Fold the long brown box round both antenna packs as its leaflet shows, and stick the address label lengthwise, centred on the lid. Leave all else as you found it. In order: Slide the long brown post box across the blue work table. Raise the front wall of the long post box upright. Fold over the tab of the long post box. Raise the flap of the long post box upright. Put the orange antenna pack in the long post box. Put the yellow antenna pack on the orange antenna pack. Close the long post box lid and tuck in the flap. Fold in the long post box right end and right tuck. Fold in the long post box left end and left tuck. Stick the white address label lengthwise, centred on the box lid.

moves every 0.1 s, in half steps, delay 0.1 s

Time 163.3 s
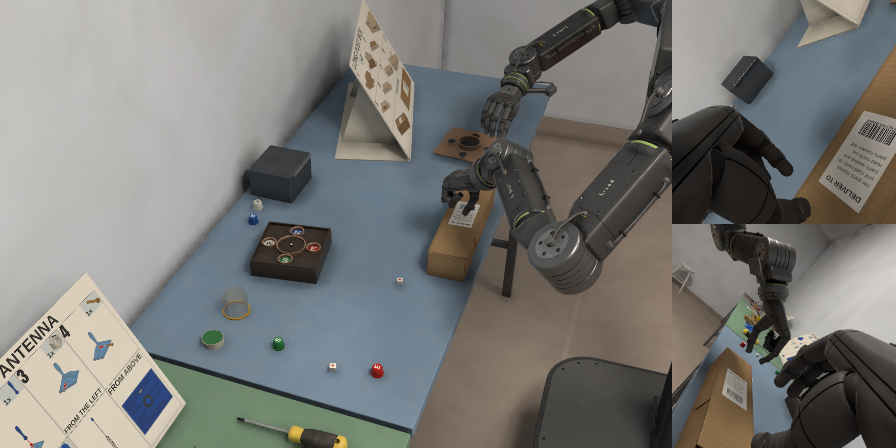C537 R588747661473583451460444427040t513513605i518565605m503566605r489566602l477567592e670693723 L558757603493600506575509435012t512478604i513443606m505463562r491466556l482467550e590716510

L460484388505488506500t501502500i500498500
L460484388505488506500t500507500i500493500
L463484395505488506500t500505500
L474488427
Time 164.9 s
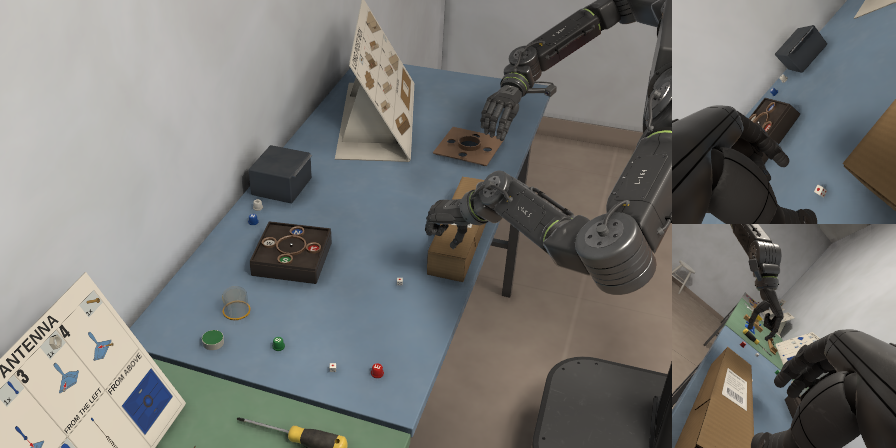C537 R588747661473583451460444427040t513513605i518565605m503566605r489566602l477567592e670693723 L547753575486598510581518443026t513487604i513434606m505463562r491466556l482467550e599696489

hold
hold
hold
hold
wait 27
done
